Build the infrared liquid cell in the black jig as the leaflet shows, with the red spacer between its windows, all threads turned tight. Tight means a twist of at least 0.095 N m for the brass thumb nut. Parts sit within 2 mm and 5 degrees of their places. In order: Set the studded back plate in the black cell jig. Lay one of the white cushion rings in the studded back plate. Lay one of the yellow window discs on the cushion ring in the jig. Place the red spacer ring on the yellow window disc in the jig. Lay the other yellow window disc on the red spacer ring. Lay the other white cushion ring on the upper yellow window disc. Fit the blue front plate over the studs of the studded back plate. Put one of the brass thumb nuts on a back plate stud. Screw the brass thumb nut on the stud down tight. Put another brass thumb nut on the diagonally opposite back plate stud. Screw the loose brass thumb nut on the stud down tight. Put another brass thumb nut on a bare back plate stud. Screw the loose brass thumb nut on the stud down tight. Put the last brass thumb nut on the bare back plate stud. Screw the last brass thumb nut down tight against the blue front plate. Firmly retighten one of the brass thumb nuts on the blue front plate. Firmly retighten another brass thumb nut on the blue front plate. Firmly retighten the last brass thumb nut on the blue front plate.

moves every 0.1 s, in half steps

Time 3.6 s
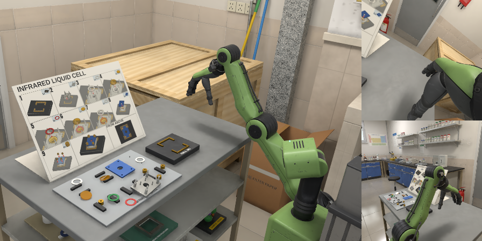C525 R530628587500600500431500573096t515488623i521606624m504606625r487607622e584637546

hold
Rm500498500
Ri498500500m500481499r500489501
Ri496500500m500456485r500458494
Ri495500500m502444462r502436467
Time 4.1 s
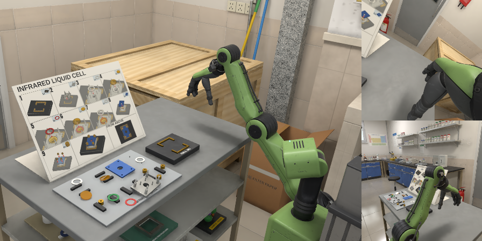C525 R530628587500600500431500573086t515488623i518605624m504573618r487578620e584637546

Rm502458456r503448447
Ri498500500m502481468r502476456
Rr501496478
Rm500499494r500499493
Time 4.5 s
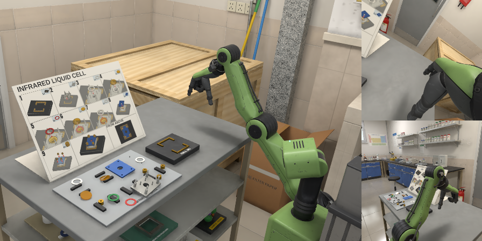C525 R530628587500600500431500573071t515488623i516605624m506543579r490539570e584637546

Rm500500495r500500495
R500498500r500501496
R500492500e500494500
R500484500e498488502
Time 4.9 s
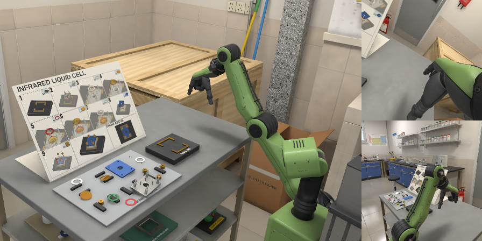C525 R530627587500600500431500573072t515488623i516605624m506543574r490540566e585636546

R500478500e498480502
R500472500e500472500
R500464500e500464500
R500456500e505452497
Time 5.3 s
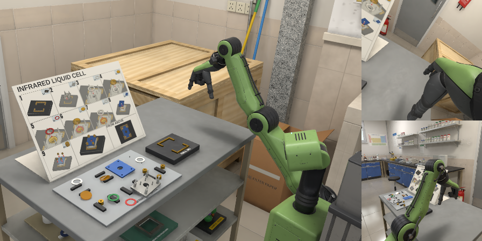C525 R530621587500600500431500573072t515488623i516605624m506543574r490540566e584630546

R500450500e510440488
R500444500e517428481
R498444500e513434484
R498448500e505446493
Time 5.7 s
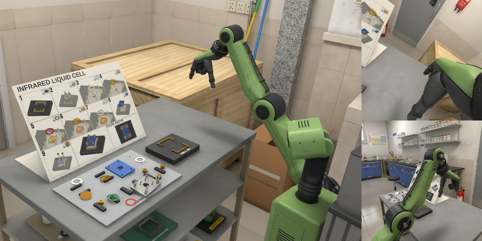C525 R530609587500600501432499573072t515488623i516605624m506543574r490540566e587617543

R498454502e498458502
R498454502e500456500
R500454500e500456500
R500450500e503450496
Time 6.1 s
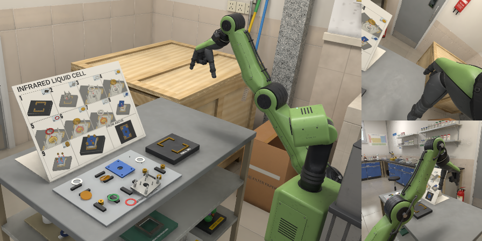C525 R530600587500600501432500573072t515488623i516605624m506543574r490540566e587607543

R498450500e503450496
R500450500e502452498
R500452500e500454498
R498456502e497458504
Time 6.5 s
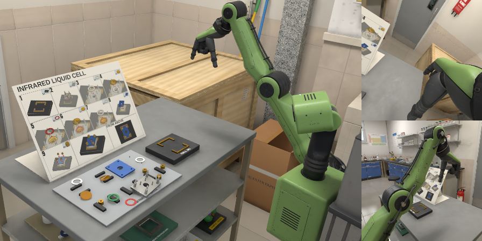C525 R530589587500600501432499573072t515488623i516605624m506543574r490540566e587597543

R498454502e498458502
R498452500e500454500
R500450500e503452496
R500450500e502452498
